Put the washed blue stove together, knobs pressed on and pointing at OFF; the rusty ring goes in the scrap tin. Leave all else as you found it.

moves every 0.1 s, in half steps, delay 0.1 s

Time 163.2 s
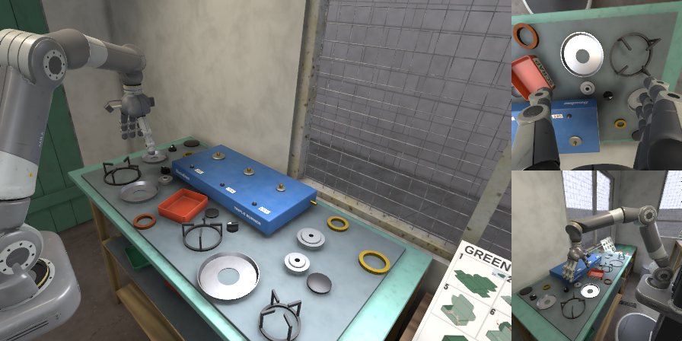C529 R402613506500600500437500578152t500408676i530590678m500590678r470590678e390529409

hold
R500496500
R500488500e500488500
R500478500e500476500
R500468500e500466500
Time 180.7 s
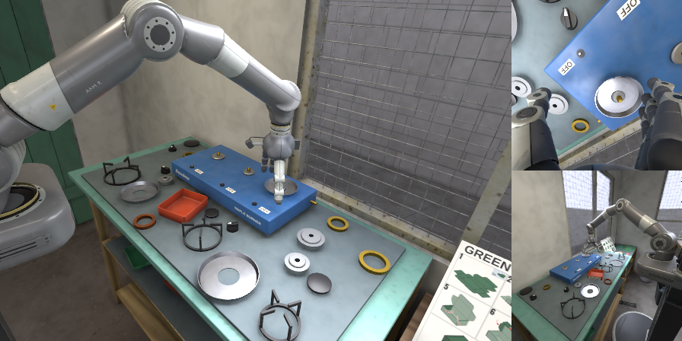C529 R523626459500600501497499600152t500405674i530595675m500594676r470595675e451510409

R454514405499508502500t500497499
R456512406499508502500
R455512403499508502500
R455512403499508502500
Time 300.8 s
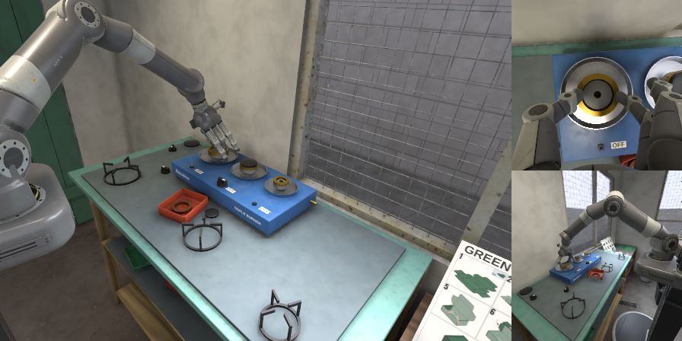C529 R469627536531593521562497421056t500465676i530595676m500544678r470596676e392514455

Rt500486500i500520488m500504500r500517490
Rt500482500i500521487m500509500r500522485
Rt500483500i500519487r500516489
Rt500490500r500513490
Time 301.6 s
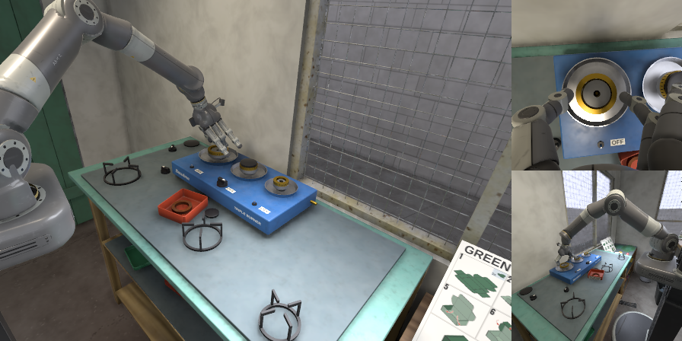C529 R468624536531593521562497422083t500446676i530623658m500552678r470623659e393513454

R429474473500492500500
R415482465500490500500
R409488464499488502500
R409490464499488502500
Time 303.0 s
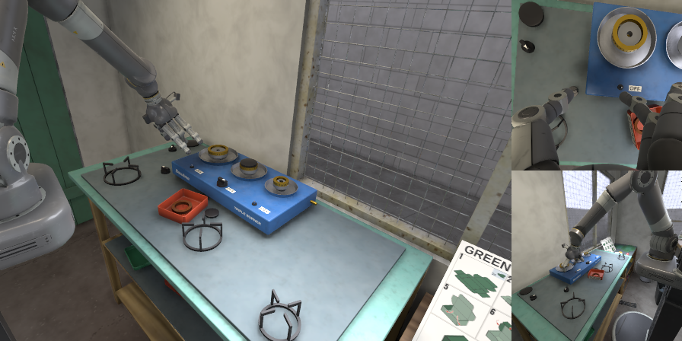C529 R429617521527593526575497433083t500446676i530623658m500552678r470623659e372491436

B500500490
B500500482
B500500475
R503500499 B500500468
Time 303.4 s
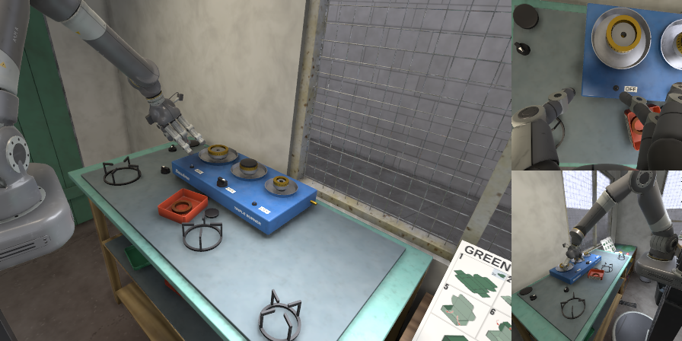C529 R434617519528593525573497431083t500446676i530623658m500552678r470623659e374491436

B500500462
B500500456
R501498498 B500500450
B500500444
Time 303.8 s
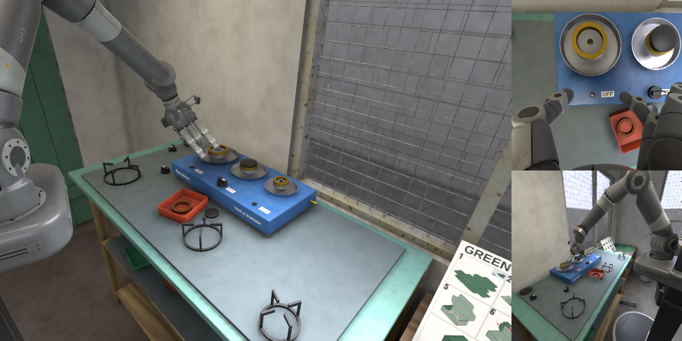C529 R451617510530593522564497424083t500446676i530623658m500552678r470623659e382491435

R501500498 B500500439
B500500434
R501500498 B500500430
B500500427
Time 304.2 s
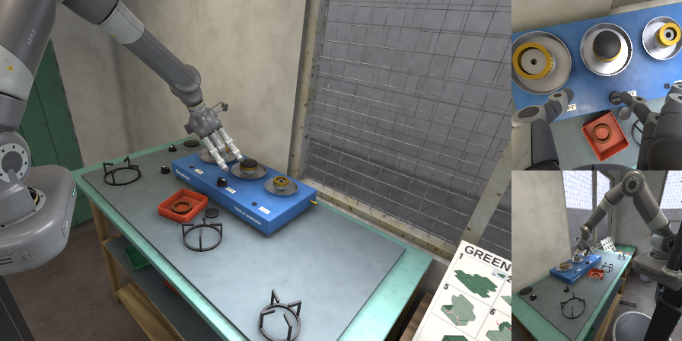C529 R477617492534593516549497413083t500446676i530623658m500552678r470623659e395491431

B500500424
R501500498 B500500422
B500500420
B500500418
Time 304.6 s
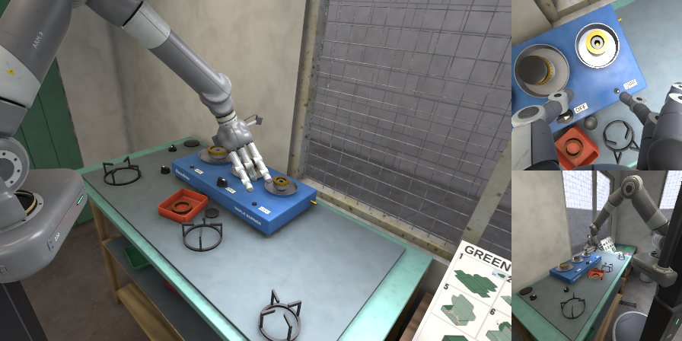C529 R504617463537593508527497404083t500446676i530623658m500552678r470623659e410491422

B500500418
B500500418
B500500419
B500500420
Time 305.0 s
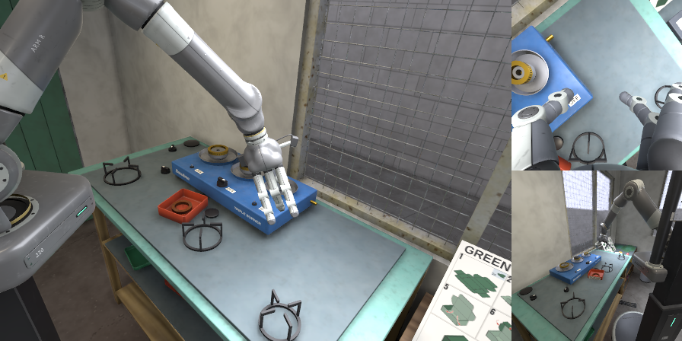C529 R524617425537593498502497400083t500446676i530623658m500552678r470623659e423491409

B500500422
B500500424
B500500427
B500500432
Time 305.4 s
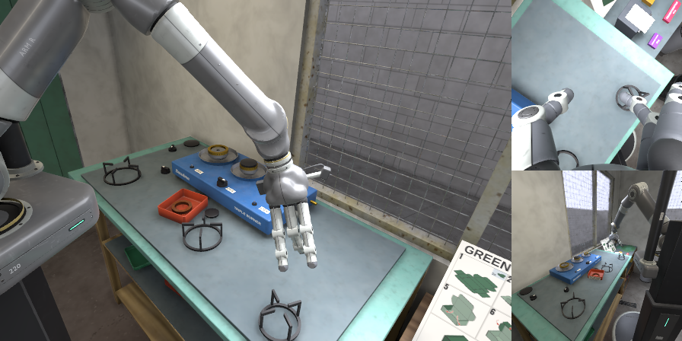C529 R534617385536593489478497402083t500446676i530623658m500552678r470623659e433491394

B500500437
R499500502 B500500441
B500500446
B500500452
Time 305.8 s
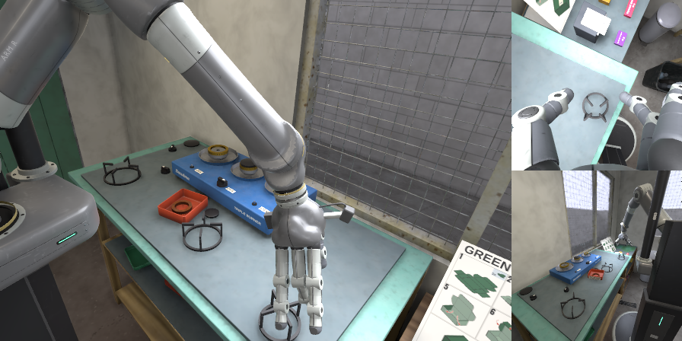C529 R535617352533593482459497409083t500446676i530623658m500552678r470623659e437491381

R499498502 B500500458
B500500464
B500500471
B500500478
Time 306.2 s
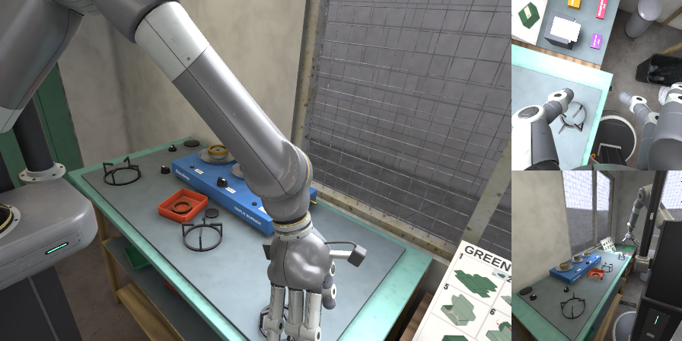C529 R532617329530593478447497415083t500446676i530623658m500552678r470623659e439491371

R501500503 B500500485
B500500493
B497500498
B489500500
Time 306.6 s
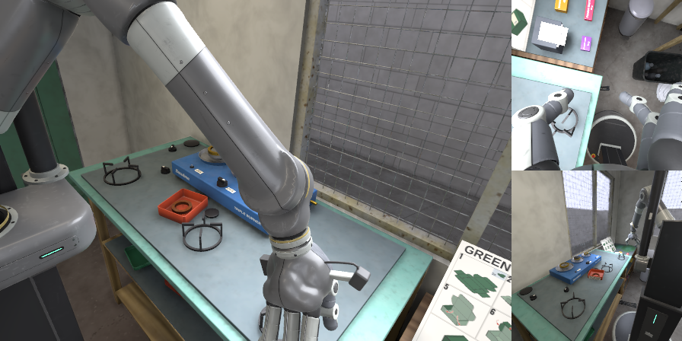C529 R530617322529593477443497418083t500446676i530623658m500552678r470623659e439491368

B476500501
B464500501
B454500501
B447500501
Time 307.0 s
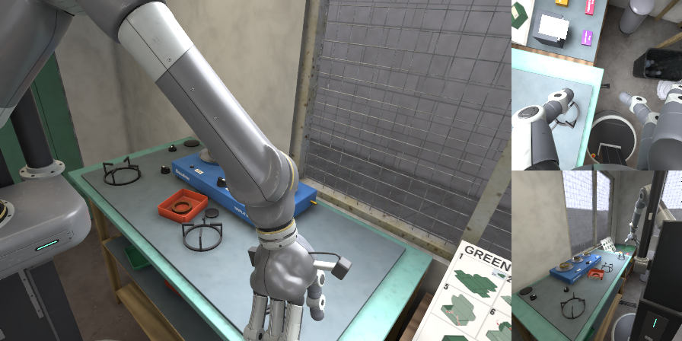C529 R523617328529593477443497418083t500446676i530623658m500552678r470623659e432491375

R500500500 B441500501
B438500501
B438500501
B440500501
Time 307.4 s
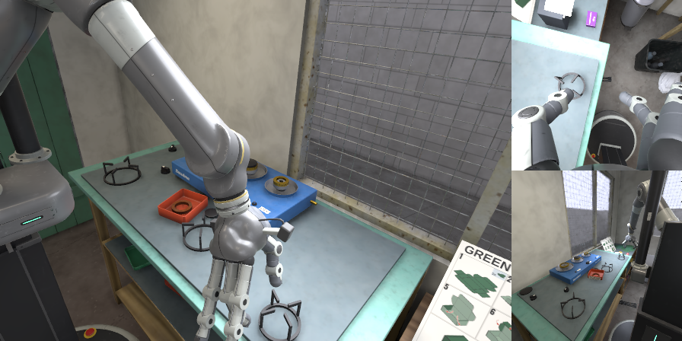C529 R505617347529593477443497418083t500446676i530623658m500552678r470623659e414491393

B445500500
B452500500
B461500500
B473500501
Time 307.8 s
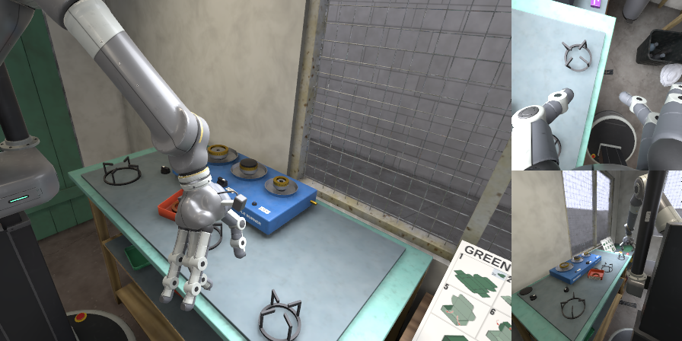C529 R487617364529593476443497418083t500446676i530623658m500552678r470623659e396491410

B485500500
B496500501
B500500506
B501500514
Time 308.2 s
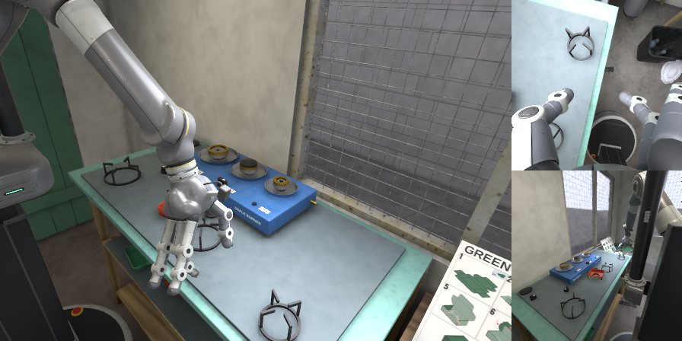C529 R482617370530593476444497418083t500446676i530623658m500552678r470623659e391491416

B500500521
R499498504 B500500528
B500500535
B500500542
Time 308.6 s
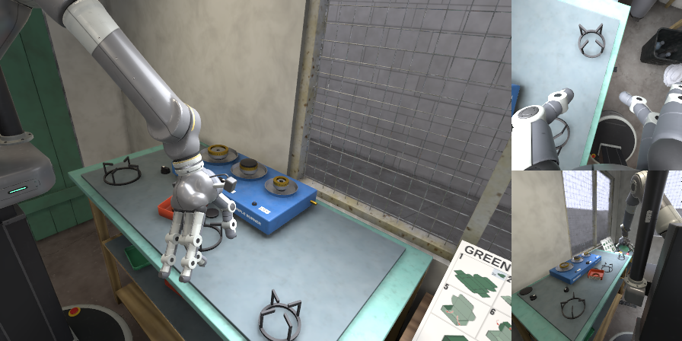C529 R484617380531593479449497414083t500446676i530623658m500552678r470623659e390491420

B500500548
R499500502 B500500553
B500500558
B500500563
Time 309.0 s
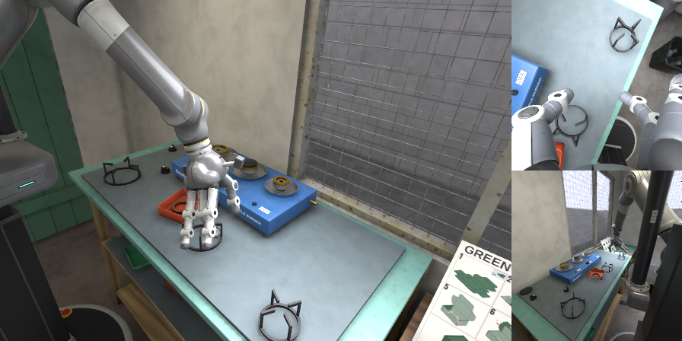C529 R487617404533593483462497408083t500446676i530623658m500552678r470623659e388491430

R499498502 B500500568
B500500572
B500500576
R500500500 B500500578
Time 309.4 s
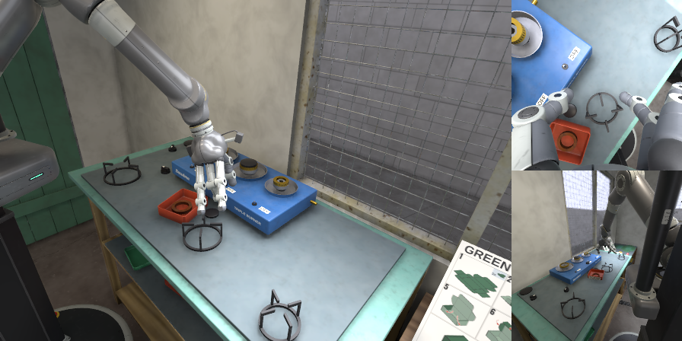C529 R485617439536593491482497402083t500446676i530623658m500552678r470623659e383491444

B500500579
B500500581
B500500582
B500500582
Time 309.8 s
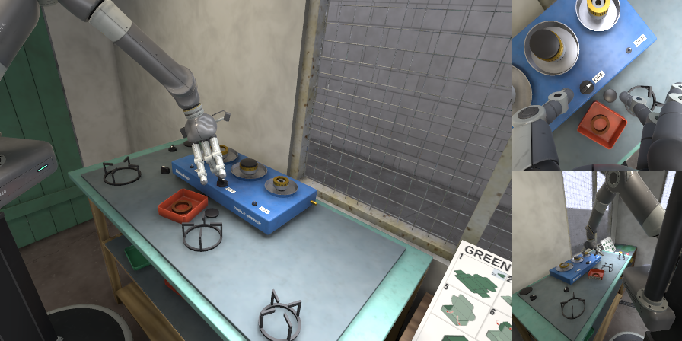C529 R473617479537593500506497400083t500446676i530623658m500552678r470623659e373491459

B500500581
B500500580
B500500578
B500500575
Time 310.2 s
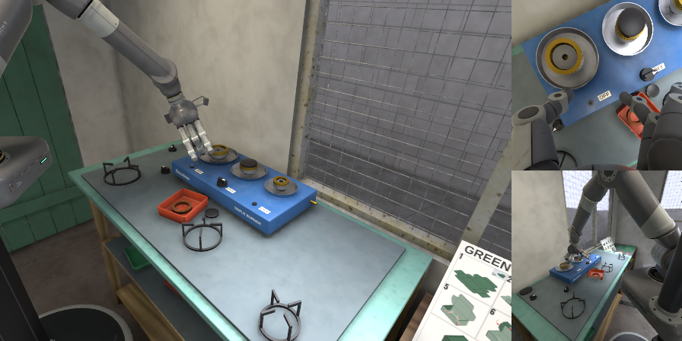C529 R451617516536593509531497405083t500446676i530623658m500552678r470623659e359491471

B500500572
B500500568
B500500563
B500500558
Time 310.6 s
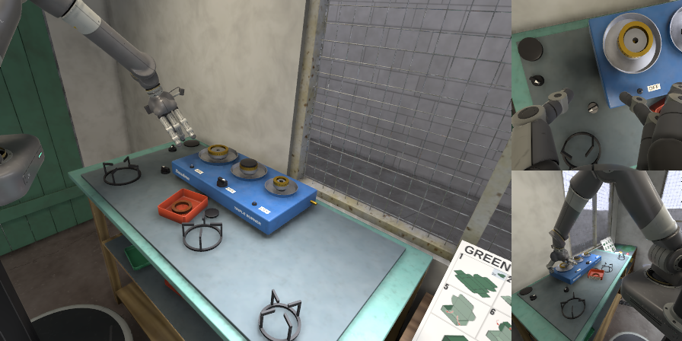C529 R424617542533593517551497414083t500446676i530623658m500552678r470623659e344491479

B500500553
R501500498 B500500547
B500500541
B500500534
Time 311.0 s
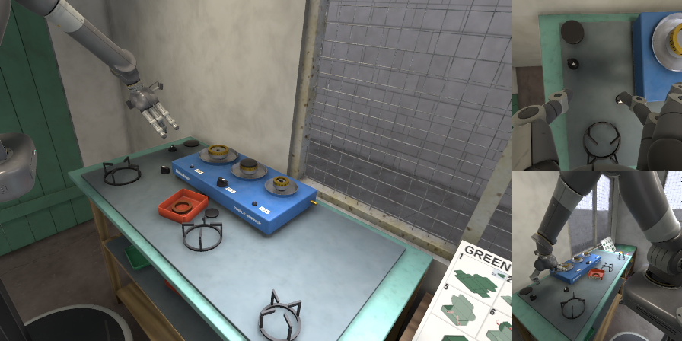C529 R401617558530593522565497424083t500446676i530623658m500552678r470623659e333491482

B500500528
R503500499 B500500520
B500500513
R504500498 B500500506
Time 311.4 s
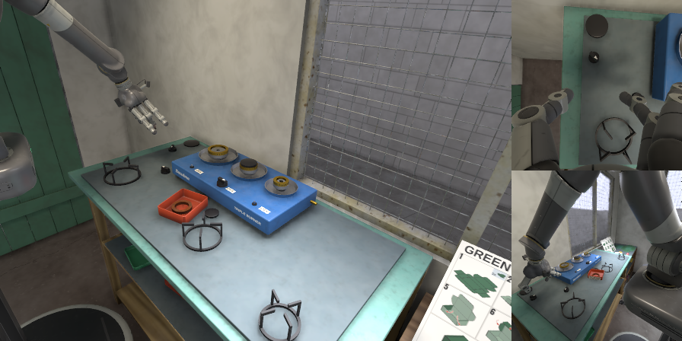C529 R388617565528593525571497430083t500446676i530623658m500552678r470623659e327491483

hold
hold
hold
R514508512t500505500m500495500r500502498
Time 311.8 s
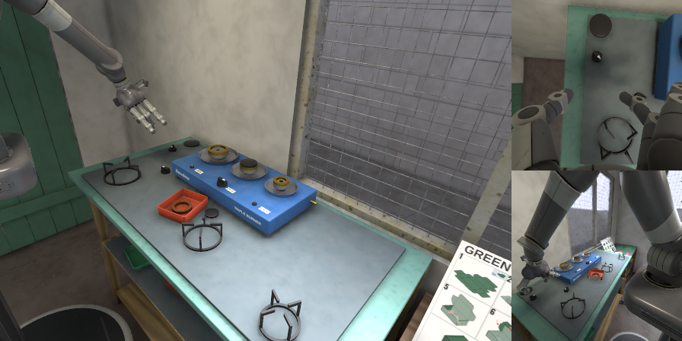C529 R386617565528593525572497431083t500446676i530623658m500552678r470623659e326491483

R530518528500498500500
R548530543499498502500m500495500
R561536556499498502500t500501500m500498500
R567538561499496502500t500505499i500499500m500492499r500501499
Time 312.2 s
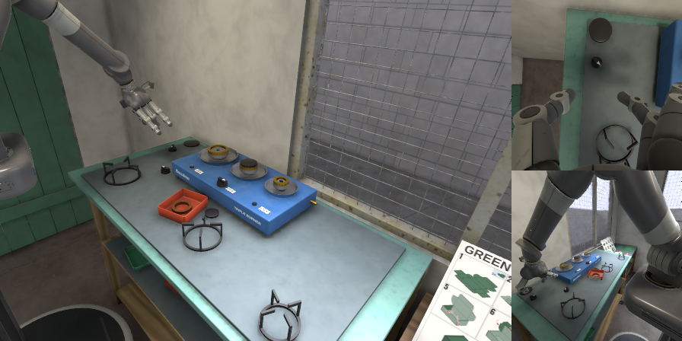C529 R393621571527593525573497432075t500450676i530623658m500548678r470622659e331496488

R566540563t500502500i500501499m500497500r500503497
R568540564502496501500t500506499i500499500m500491499r500501499
R568540564502496501500t500501500i500505496m500502500r500505496
R567540561502496501500
